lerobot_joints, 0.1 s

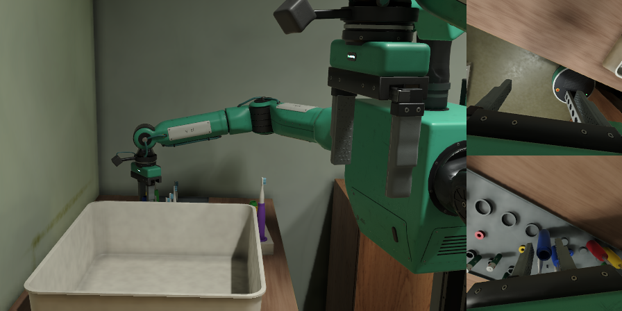R joints 83 75 -94 70 -88 80 -30, 553 -687 65, -1 0 -100, 41 -91 0, 37. L joints 167 67 -135 97 119 -115 25, 432 488 474, 0 0 -100, 0 -100 0, 110. Torso joints 597. Base. Camera 685 968 606, -23 -95 -23, -97 23 2
{"right_j1.pos": 83.5, "right_j2.pos": 75.2, "right_j3.pos": -94.1, "right_j4.pos": 69.8, "right_j5.pos": -87.9, "right_j6.pos": 79.8, "right_j7.pos": -30.0, "right_grip.pos": 34, "left_j1.pos": 166.7, "left_j2.pos": 67.3, "left_j3.pos": -134.6, "left_j4.pos": 97.1, "left_j5.pos": 118.6, "left_j6.pos": -115.3, "left_j7.pos": 25.3, "left_grip.pos": 100, "t1.pos": 596.7, "forward.pos": 0.0, "left.pos": 0.0, "turn_left.pos": 0.0}

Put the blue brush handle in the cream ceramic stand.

{"right_j1.pos": 82.5, "right_j2.pos": 75.0, "right_j3.pos": -94.3, "right_j4.pos": 69.5, "right_j5.pos": -87.7, "right_j6.pos": 78.6, "right_j7.pos": -30.1, "right_grip.pos": 34, "left_j1.pos": 166.8, "left_j2.pos": 67.4, "left_j3.pos": -134.6, "left_j4.pos": 97.1, "left_j5.pos": 118.5, "left_j6.pos": -115.4, "left_j7.pos": 25.4, "left_grip.pos": 100, "t1.pos": 596.8, "forward.pos": -0.1, "left.pos": 0.0, "turn_left.pos": 0.0}
